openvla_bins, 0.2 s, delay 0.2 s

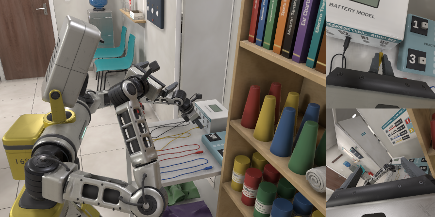R -11 -109 959, 46 -33 82, 79 58 -21, 110. L 187 86 1488, 54 66 53, 30 43 -85, 11. Base. Camera 1635, 1 -89 -45

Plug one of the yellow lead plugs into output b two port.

128 128 128 128 128 128 255 132 128 129 128 129 128 0 128 128 128
